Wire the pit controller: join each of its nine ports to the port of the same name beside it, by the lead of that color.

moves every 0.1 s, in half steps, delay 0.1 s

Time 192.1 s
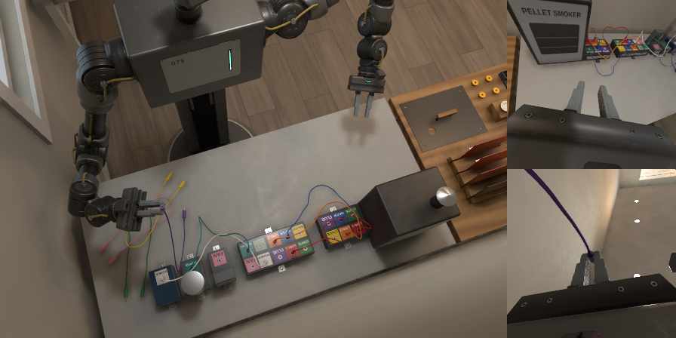C571 R446765317586450491510500600011e374826381 L599819409491557419401500511026e610722492

hold
hold
hold
hold
hold
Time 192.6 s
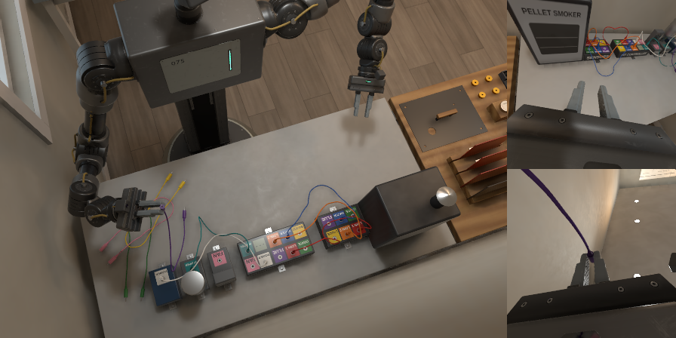C571 R446765317586450491510500600011e374826381 L599819409491557419401500511026e610722492

hold
hold
hold
hold
hold
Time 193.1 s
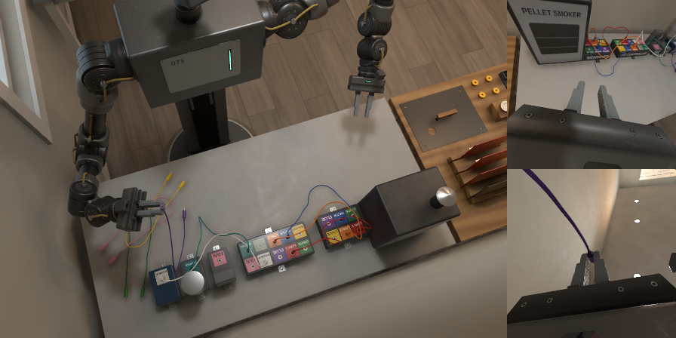C571 R446765317586450491510500600011e374826381 L599819409491557419401500511026e610722492

hold
hold
Re480492501
Re449480500
Re429468498
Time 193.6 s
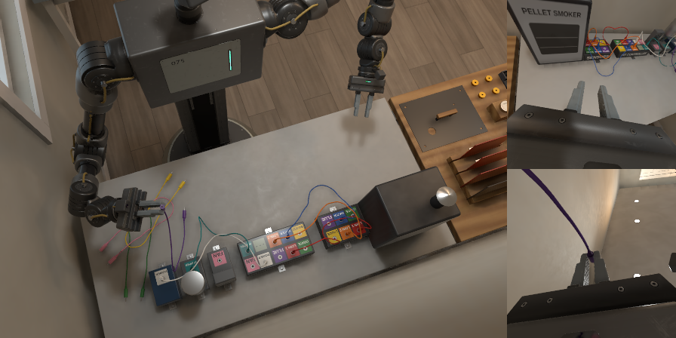C571 R447765317586450492510500600011e370824381 L599819409491557419401499511026e610722492

Re424462497
Re428458492
Re431454487
Re434452483
Re440448480
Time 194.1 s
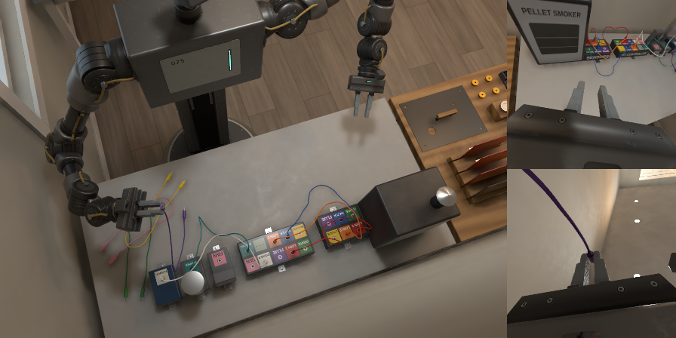C571 R447765317586450492510500600011e352814379 L599819409491557419401500511026e610722492

R500500500e447448476
Re453446473
Re459446470
R500500500500500500500
hold
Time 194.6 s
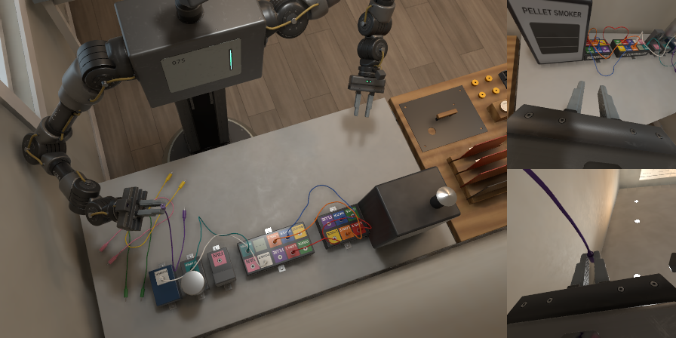C571 R447765318586450491510500600011e344806375 L599819410491557418401499511026e610722492

hold
hold
hold
hold
hold
hold
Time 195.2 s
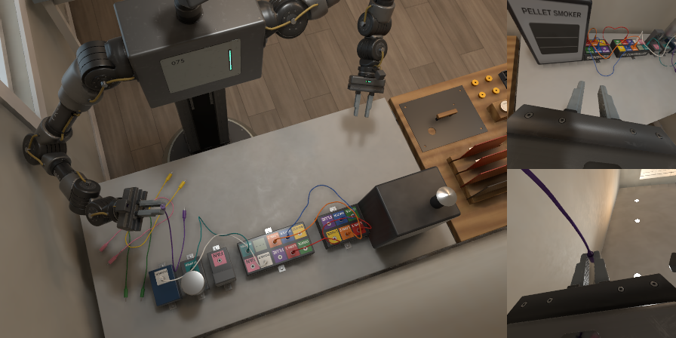C571 R447765317586449491510500600011e345806375 L599819409491557419401500511026e610722492

Re522524512
Re544546521
Re559556525
Re564554522
Re570550517
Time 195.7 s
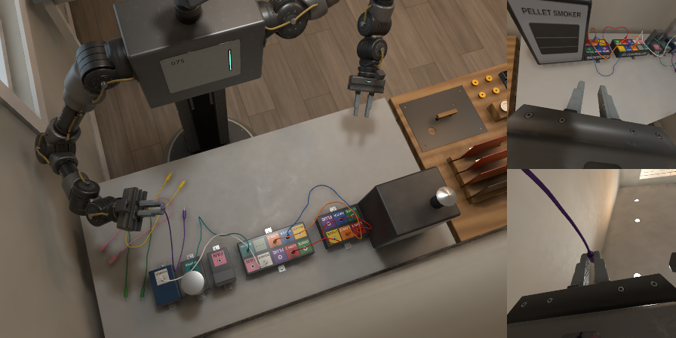C571 R447765317586449491510500599011e355816380 L599819409491557419401500511026e610722492

Re575546512
Re578540507
Re577534501
Re555522499
hold
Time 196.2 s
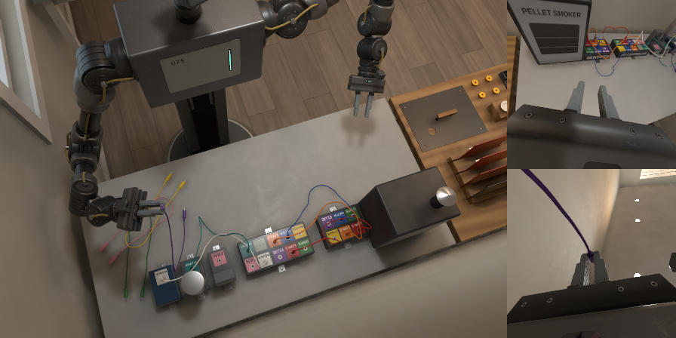C571 R447766317586449491510500599011e373826382 L599819409491557419401500511026e610722492

hold
hold
R503514516515490504500
R506532537532480507500
R512556561553468511500
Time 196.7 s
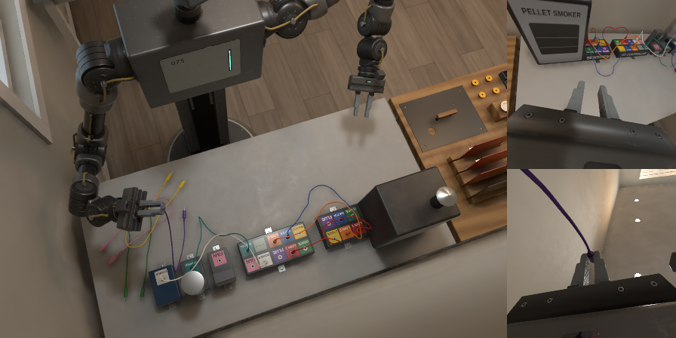C571 R447767319587451492506494600011e372826384 L598819409491557419401500511026e610722492

R513570579567460513500
R515580587578458515500
R517582588582460519500e478500573
R520582584582464519500
R522584580585466520500
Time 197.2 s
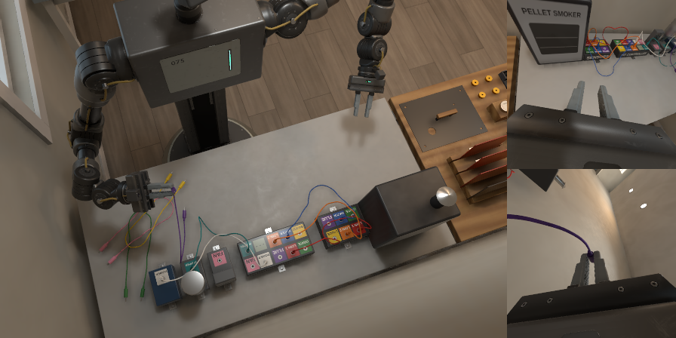C571 R450783337593464495482443580011e367826398 L598819409491557419401500511026e610722492

R524586571585468520500
R525584563585472522500
R526584558585476524500
R527584554585480524500e503500530
R529586552585484524500e509504529
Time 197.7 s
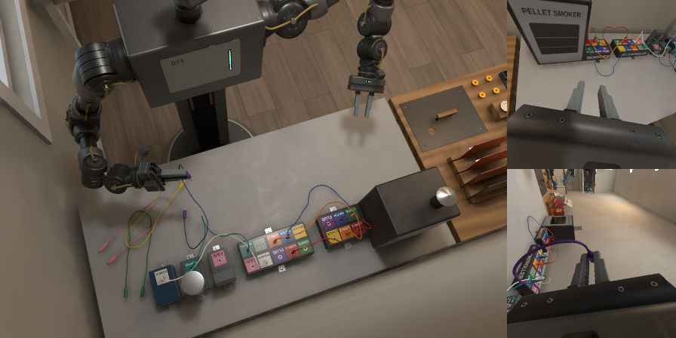C571 R457807355599485501485401507011e364825412 L598819409491557419401500511026e610722492

R527580550581486525500e510504525
R521564541566490521500
R515544528547494514500
R507524515526498508500
hold
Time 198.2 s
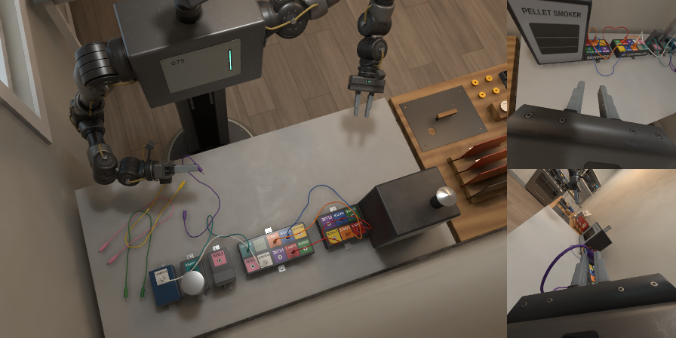C571 R463823365600499505502412452011e366826417 L599819409491557419401500511026e610722492

hold
hold
hold
hold
R500498498
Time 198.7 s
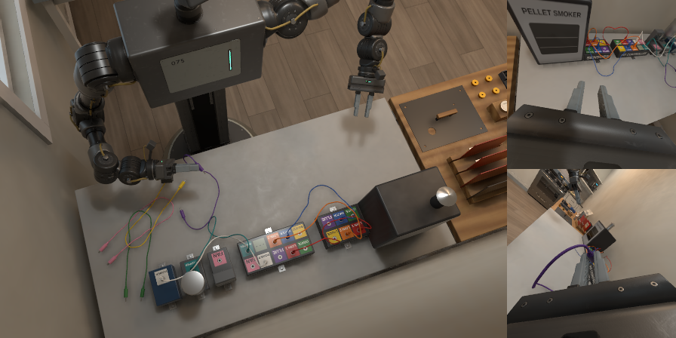C571 R463823366600500505502413450011e366826417 L599819409491557419401500511026e610722492

hold
hold
hold
hold
B500500504
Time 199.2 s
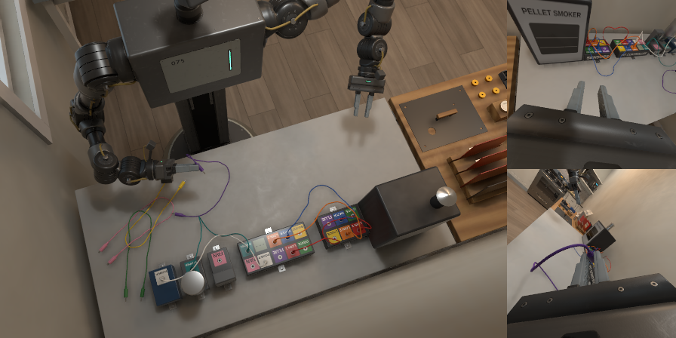C571 R463823365600500505502413450011e366826417 L599819409491557419401500511026e610722492

B500500516
B500500532
L501500504 B500500548
R502500502 B500500559
L501500504 B500500568
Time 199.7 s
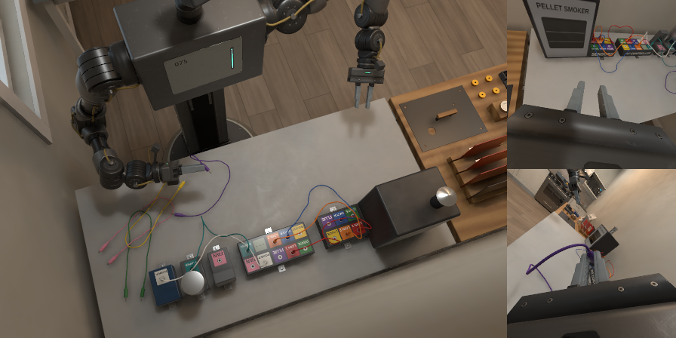C571 R471823366599500515507413450011e370826405 L601819424500557418400500500026e602722511

B500500572
B500500573
B500500569
B500500562
B500500551
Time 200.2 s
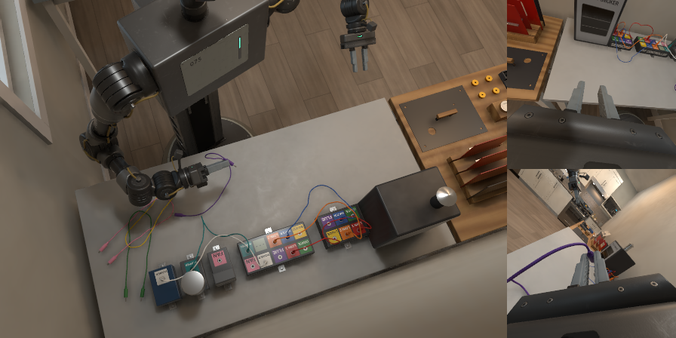C571 R490823371592500540520413454011e383826383 L602819460520557421403500475026e581722544

B500500537
B500500521
L499500496
R498500498 L501500496
hold
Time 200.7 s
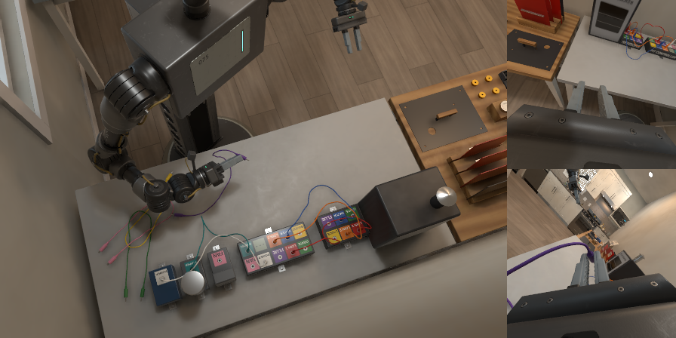C571 R497823374587500549524413456011e387826377 L599819474528557423406500466026e573722553

hold
hold
R523504492511500506500
R552512481523502514500
R588518469539504526500
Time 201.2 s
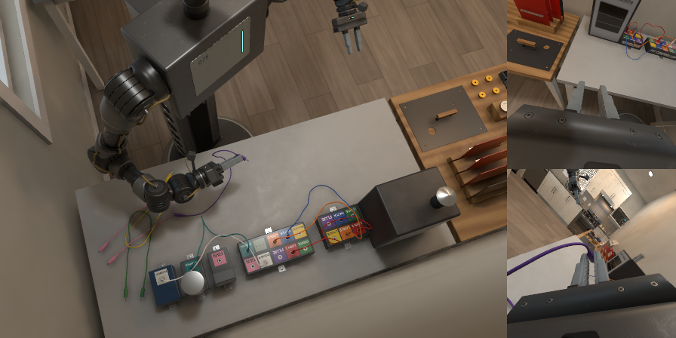C571 R499823373588499548526416452011e391828376 L599819473528557423406500466026e573722553

R613524461550506534500
R628528454560508541500
R630528452560510543500e627518469
R629526446558516543500e625510473
R623524437554522546500e618502476
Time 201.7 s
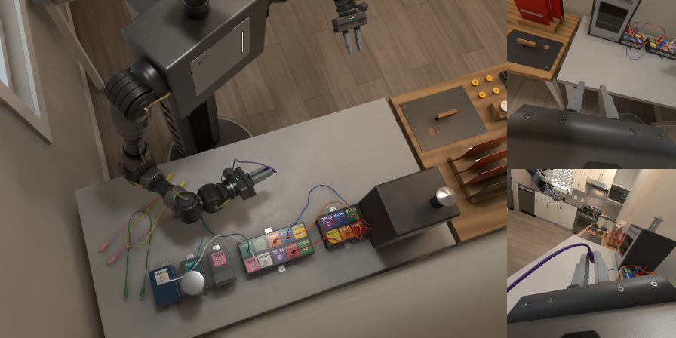C571 R528830363590505544542457420011e420833367 L600819473528557423406500466026e573722552

R618520427548530547500
R612518420541538548500
R609516411529546550500
R603514403517552550500
R598516398504556548500
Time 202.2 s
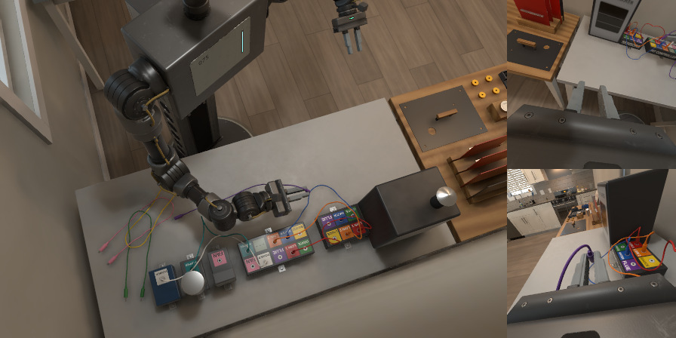C571 R557834343593529522521503402011e446830362 L600819473528557423406500466026e573722553

R589526404494556546500
R560552433490544536500
R532576464492530526500
R508580485494516513500
R497562494495508507500
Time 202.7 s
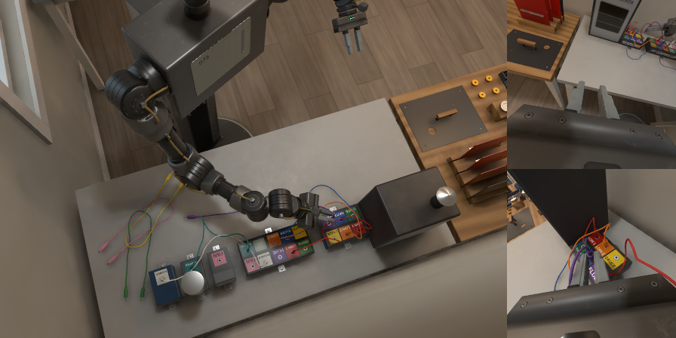C571 R574846327582556489485502401011e460826363 L600819473528557423406499466026e573722553

R493544497
R498532500
R500518500
hold
hold
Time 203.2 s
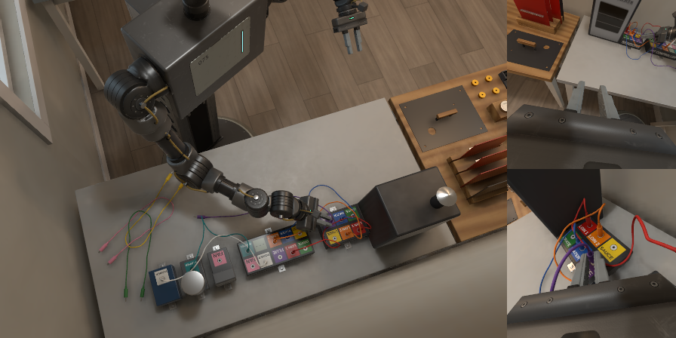C571 R574854326581557486483500402011e458827364 L600819473528557423406500466026e573722552

hold
R500510500
R500518500
R500524500
R500526500
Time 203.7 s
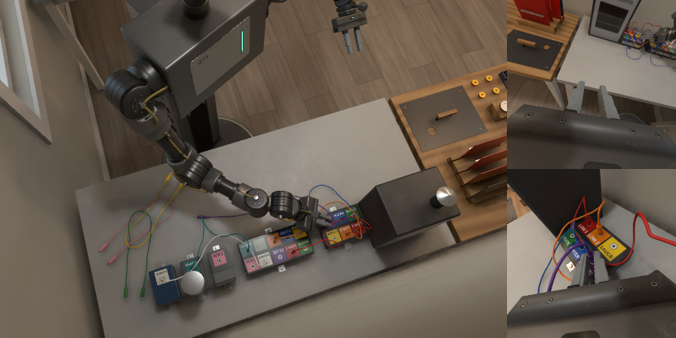C571 R573856326581556486483500402011e458827364 L599819473528557423406500466026e573722552

R500528500
R500526500
R500526500503500504500
hold
hold
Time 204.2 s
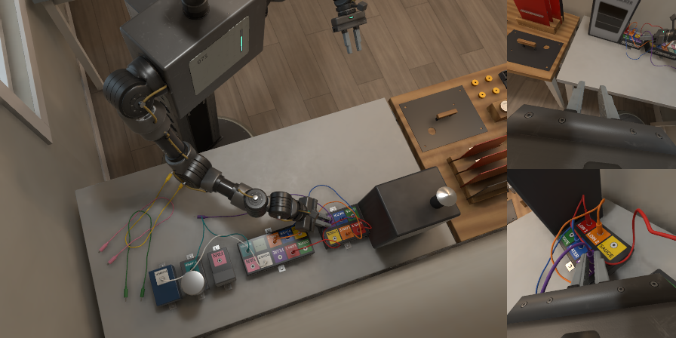C571 R574857326582555485483500402011e458827364 L599819474528557423406500466026e573722552

hold
R500512500
R500498500
R500496500
hold
hold
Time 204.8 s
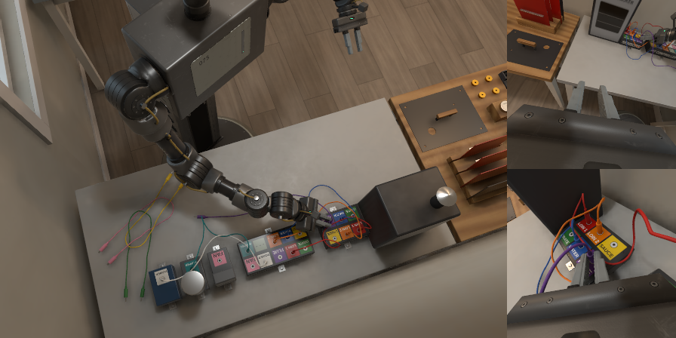C571 R574857326581557486483500402011e458827364 L600819473528557423406499466026e573722553

R498508500
R498518500
R498526500
R500532500
hold
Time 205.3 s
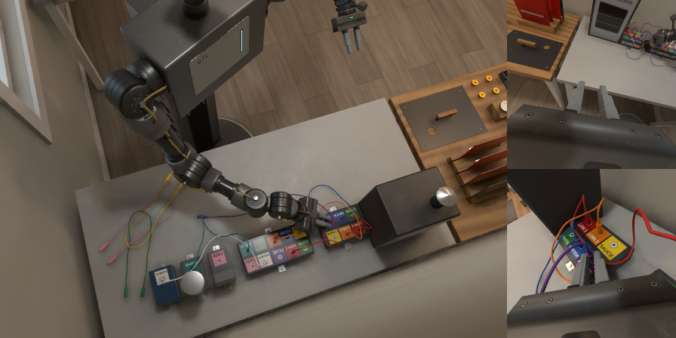C571 R574857326583555485483500402011e458827364 L599819474528557423406500466026e573722552

R498534500
hold
hold
hold
R498514500
R498500500
